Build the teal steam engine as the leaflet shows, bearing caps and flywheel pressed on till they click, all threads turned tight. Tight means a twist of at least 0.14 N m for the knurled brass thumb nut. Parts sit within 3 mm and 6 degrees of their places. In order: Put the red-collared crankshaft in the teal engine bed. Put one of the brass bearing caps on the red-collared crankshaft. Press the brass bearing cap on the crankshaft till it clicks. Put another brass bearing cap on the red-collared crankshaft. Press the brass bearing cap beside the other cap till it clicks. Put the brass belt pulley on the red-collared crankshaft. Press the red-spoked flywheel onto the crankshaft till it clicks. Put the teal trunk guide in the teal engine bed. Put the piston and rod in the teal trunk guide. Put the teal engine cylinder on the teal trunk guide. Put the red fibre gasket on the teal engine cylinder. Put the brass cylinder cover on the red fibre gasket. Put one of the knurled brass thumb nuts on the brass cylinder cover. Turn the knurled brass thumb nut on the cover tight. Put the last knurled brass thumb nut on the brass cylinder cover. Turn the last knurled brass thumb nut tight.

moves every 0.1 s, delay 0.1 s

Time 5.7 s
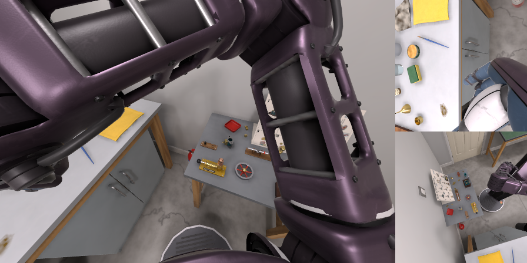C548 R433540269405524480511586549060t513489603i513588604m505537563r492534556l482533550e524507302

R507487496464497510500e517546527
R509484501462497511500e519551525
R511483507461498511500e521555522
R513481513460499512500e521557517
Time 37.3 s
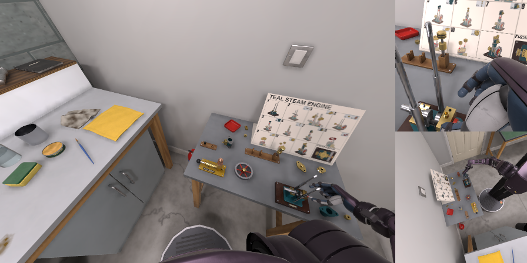C548 R614639290441577525536498593024t513514604i513565605m506537563r492534555l482533550e588602209

R494515502
R497509501
R498503501
hold
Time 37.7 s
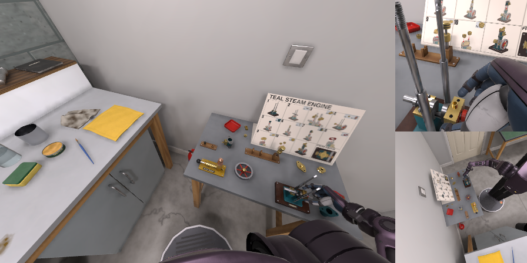C548 R611644291441577525536498593025t513513604i513565605m506537563r492534555l482533550e586604210

Rt500505500i500495500
hold
Rt500505500i500495500
Rt500504500i500495500
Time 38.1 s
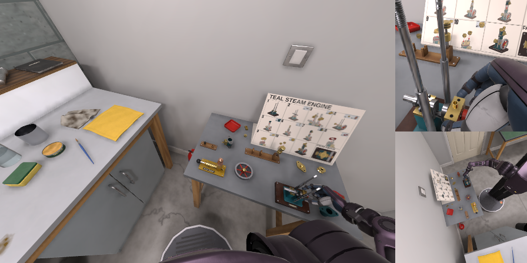C548 R611644291441577525536498593019t513517604i513561605m506537563r492534555l482533550e586605210

Rt500499500
Rt500502500i500498500
Rt500508498i501493498m500500498r500500499l500500499
Rt501514497i502488497m500500497r500500497l501500498
Rt501515497i502486496
R499498501t501515497i502486496m500500497l501500498
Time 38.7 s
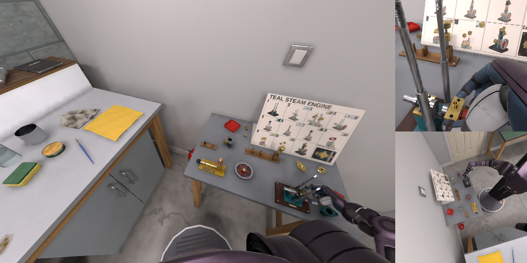C548 R611644291441577525536498593017t513518604i513558605m506537561r492534554l482533549e586604210

R499496501m500500497r500500498l500500498
Rr500500498l500500498
Rm500500497r500500498l500500498
hold
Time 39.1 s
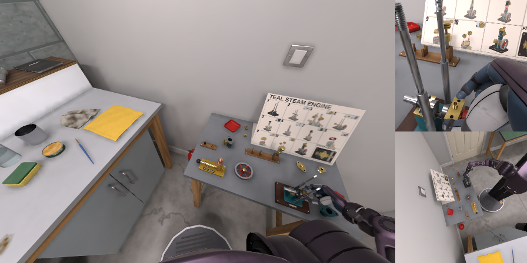C548 R611644291441577525536498593016t512518604i513558605m506537557r492534551l482533547e586604209

Rm500500497r500500498l500500498
hold
Rt501508499i501493499m500500499r500500499
Rt501500500i501500500m500500501r500500501l500500501
Rt500498500i500502500
Rt500496500i500504500
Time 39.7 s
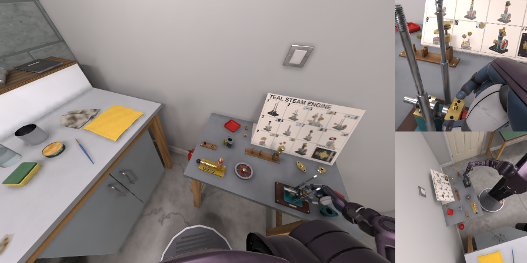C548 R611644291441577525536498593018t512517605i513559605m506537555r492534550l482533545e586604209

Rt500496500i499504500m500500501
Ri500503500
Rt501499500i500502500m500500503r500500502l500500501
R499500500i500502500m500500505l500500502
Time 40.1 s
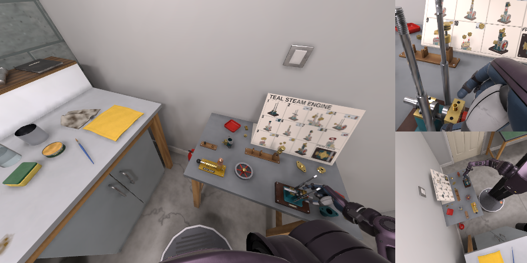C548 R611643291441577525536498593024t512513605i513563605m506537556r492534550l482533546e586604210

R502494499l500500503
R506485498m500500504r500500502
R514477495
R524474491l500500501
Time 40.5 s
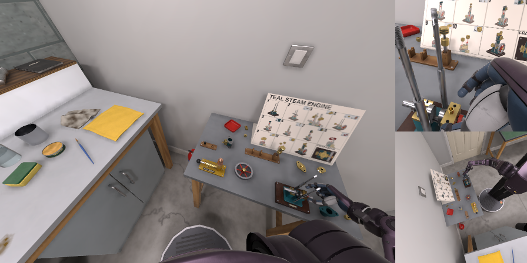C548 R613640291441577525536498593024t512513605i513565605m506537561r492534553l482533549e587603209

R524479491r499500502l500500501
R513489496
hold
Rr500500501
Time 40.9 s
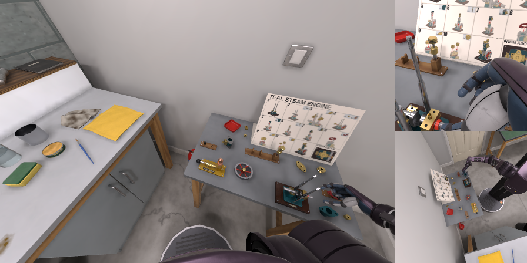C548 R621633288441577525536498593024t512513605i513565605m506537562r491534555l482533550e591598209

hold
R498500502
R496498511499499497500
R493495523498498492500
R490491536497497488500
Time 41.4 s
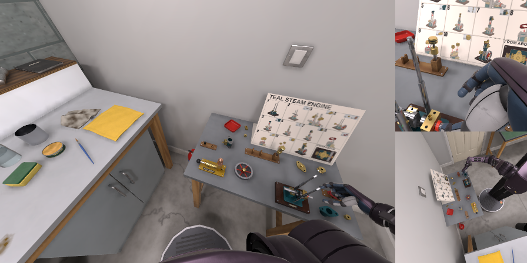C548 R620633289442577524536498593024t512513605i513565605m506537562r492534556l482533550e592598210

R487490544497496485500
R484491548497496483500
R481494549498496482500
R478498547498496483500
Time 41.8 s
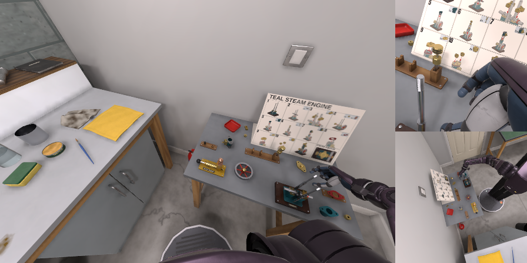C548 R616630305457588518530496595024t512513605i513565605m506537562r492534556l482533550e597596217

R475502545497496483500
R472509537497496483500
R469515526498497483500
R471518513498497486500e499506512
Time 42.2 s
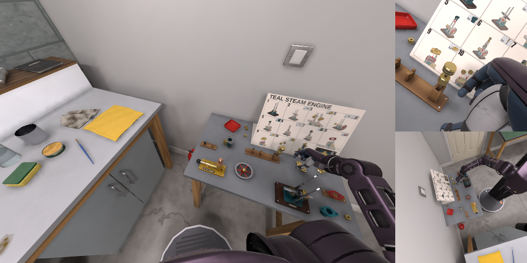C548 R608631323478597512523493597024t512513605i513565605m506537562r492534556l482533550e602593229

R475517505499498489500e497507506
R485511500499499494500e497505502
Re498503500
hold
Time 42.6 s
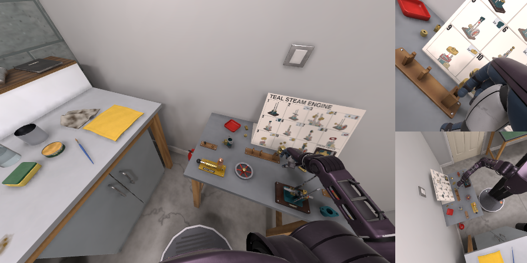C548 R599638326493599509519492598024t512513605i513565605m506537562r492534556l482533550e602596232

hold
hold
B501500500
B509503500
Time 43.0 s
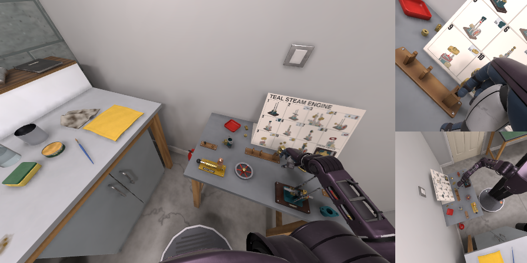C548 R599638326493599509519492598024t512513605i513565605m506537562r492534556l482533550e601596232

B523507499
R498500503 B538512499
B548515499
B548515499
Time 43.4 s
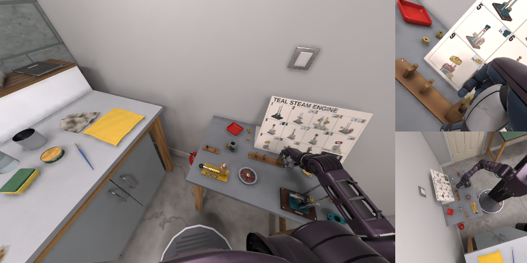C548 R598638327493599509519492598024t512513605i513565605m506537562r492534556l482533550e602596231

B540512499
B525508500
hold
hold
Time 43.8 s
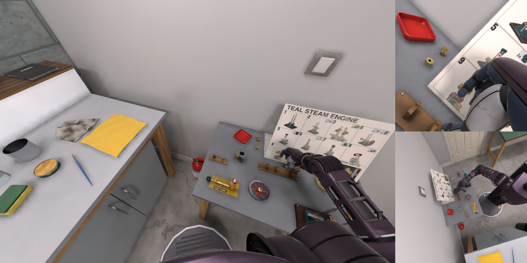C549 R599638325494599509519493598024t512513605i513565605m506537562r492534556l482533550e603596230

hold
hold
hold
hold
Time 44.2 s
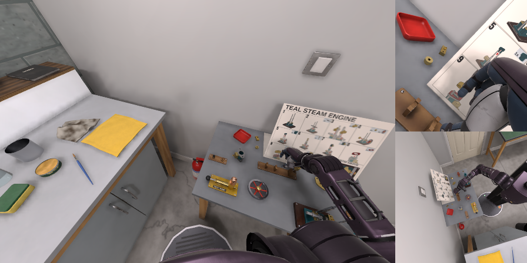C548 R599638326493599509519492598024t512513605i513565605m506537562r492534556l482533550e601596232

hold
hold
R491501510499499496500t500498500i500503500
R482503523498498491500
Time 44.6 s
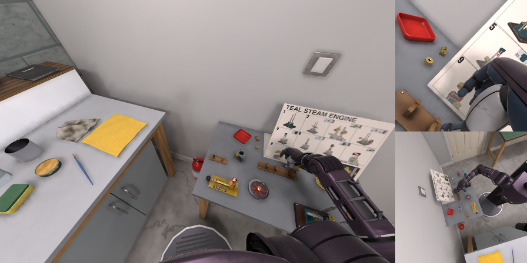C548 R599638326494599509519492598025t512513605i513565605m506537562r492534556l482533550e601596232

R473505536498497486500
R469507544497496482500
R469507549497495480500
R474508551497495480500
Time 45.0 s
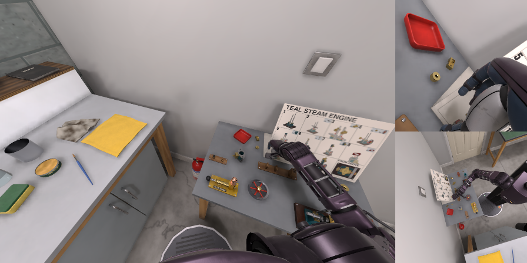C548 R589640341514599505513493599028t512512605i513567605m506537562r492534556l482533550e599600247

R486512552497495481500
R498516552497495481500
R509519552497495480500
R513520549497495481500
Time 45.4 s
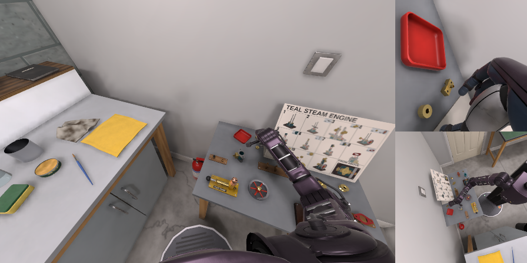C548 R586645362540592502504496600028t512512605i513567605m506537562r492534556l482533550e588604270

R513518541498496484500
R510514531499497487500
R505508516500498493500
hold
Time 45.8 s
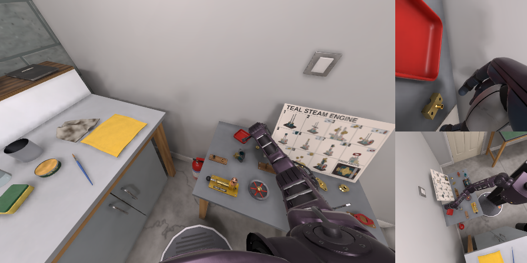C548 R592651377558581501499499600028t512512605i513567605m506537562r492534556l482533550e575603287

R499501499500499500500
R499500498
hold
hold
hold
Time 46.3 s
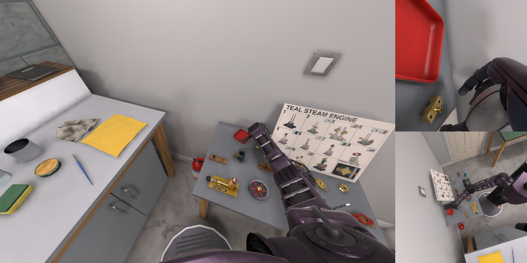C548 R592652378559581502498499600028t512512605i513567605m506537562r492534556l482533550e574603288

hold
R500500498
hold
R500499498
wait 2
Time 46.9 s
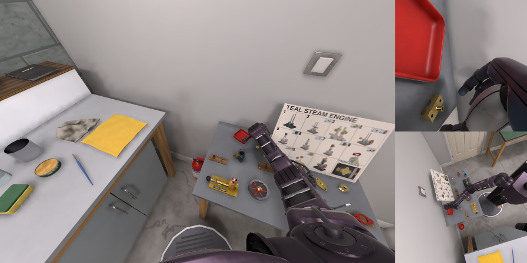C548 R592652378559581502498499600028t512512605i513567605m506537562r492534556l482533550e574603288

hold
R499507499
R500514499
R500518499501499500500
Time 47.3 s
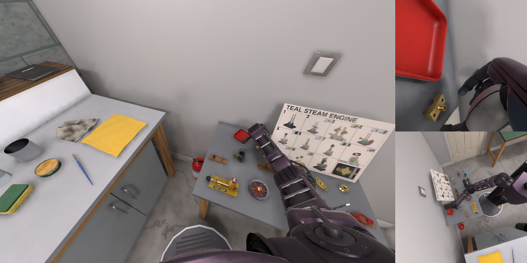C548 R592654377559581502498499600028t512512605i513567605m506537562r492534556l482533550e574603288

R500516499501498500500
R499511499
hold
hold
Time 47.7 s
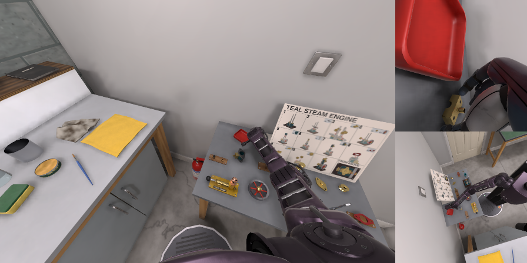C548 R592660378559581504496498600028t512511604i513567605m506537562r492534556l482533550e571604288

Rt501506500i500495500
hold
Ri500495500
Rt501505500i500495500
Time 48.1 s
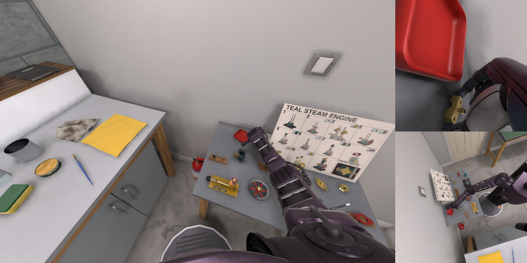C548 R592660378559581504496498600022t511515605i513563605m506537562r492534556l482533550e571604289

Rt501504500i500495500
Rt501505500i500495500
Rt501505500i500497500
Rt502507499i501493499r500500499
Rt502514496i502486496m500500497r500500497l501500498
Rt502512497i502488497
R500498499t502511498
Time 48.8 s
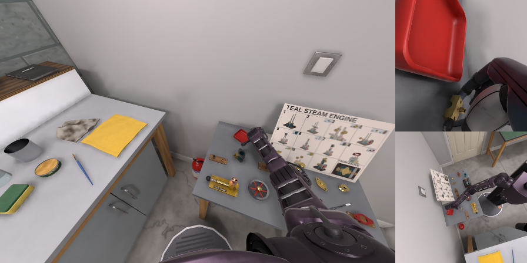C548 R592660377559581504496498600016t512518605i513558605m506537562r492534555l482533549e571604289

R500492499i501490498m500500497r500500498l501500498
R500485499t501511498r500500498
R499481499m500500497r500500498l500500498
R499481499
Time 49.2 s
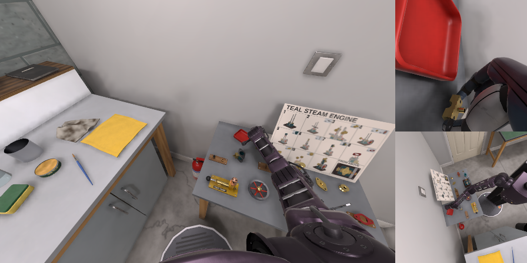C548 R592657377559581504496498600016t512518604i513558605m506537558r492534552l483533547e573604288

R499487500m500500497r500500498l500500498
hold
hold
Rm500501498r500501498l500501499
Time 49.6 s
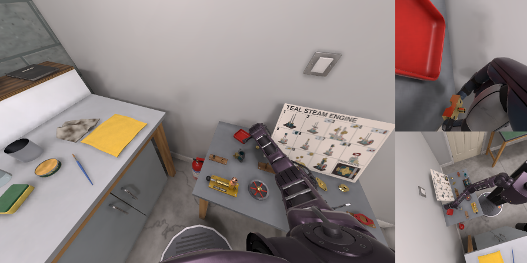C548 R592652377559581504496498600016t512518604i513558605m506537554r492533550l482533545e575603287

hold
R499497499
R499490499e500491500
R500482499e500482500
R500474499t500511498r500501499l500501499e501476500
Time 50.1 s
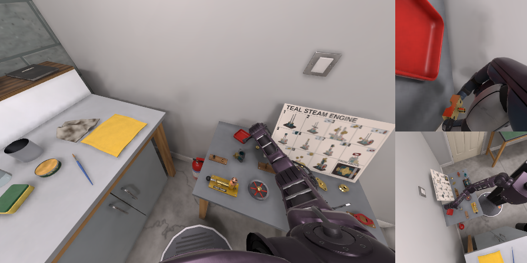C548 R592652377559581504496498600017t512518604i513558605m506538553r492534548l482534544e575603287

R499472498e502476500
R499473499e501476500
R499478499e499477501
R499487499e497482501
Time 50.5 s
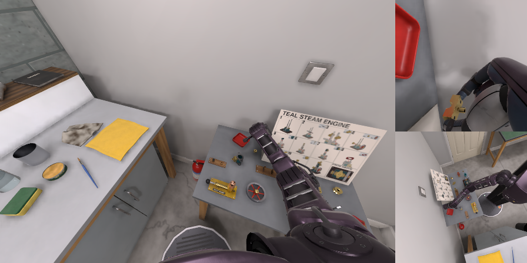C548 R592651377559581504496498600017t512519604i513558605m506538553r492535547l482535543e575603287

Re498492501
R499499499
hold
hold
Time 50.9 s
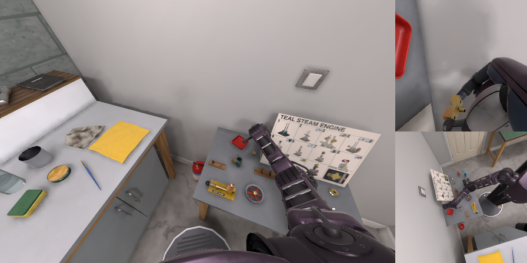C548 R592653377559581504496498600017t512519604i513558605m506538553r492535547l482535543e575603287

hold
R496496488500501499500
R493493475500503499500
R492490460500504500500i502488497r499501500
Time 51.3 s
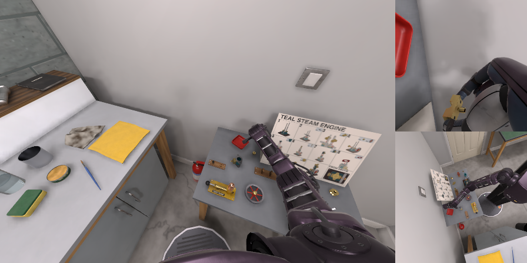C548 R591652374559581503497498600017t512519604i513558605m506538553r492535547l482535543e576604285

R492488450500505500500t501514497i502486496
R496489444500505500500t501516496i502484495
R502492443500506500500t502518495i502482494
R507495443499506500500t502520495i502481494e528493459
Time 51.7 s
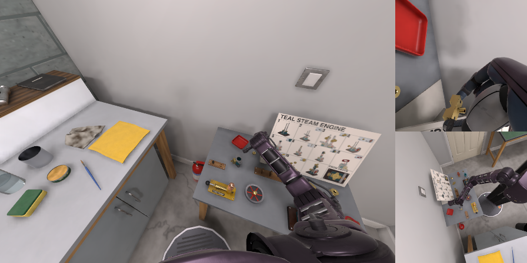C548 R589647355559581500504497600016t511519604i513558605m506538553r491536547l482535543e585607271

R510497444499506500500t502522494i503479493
R512499444499506499500
R512501443500506499500
R512501444500506499500
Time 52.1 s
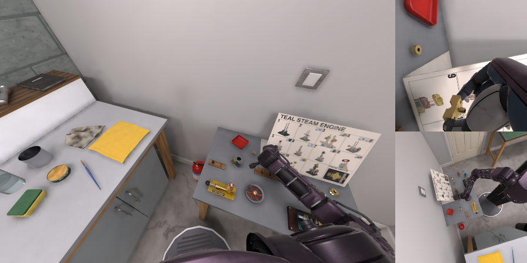C548 R593647332559581495511498599016t511519604i513557605m506538553r491536547l482535543e595603254

R512502444499506500500
R512502444499506500500
R512502444499506500500e511478457
R512502444499506499500e506480454
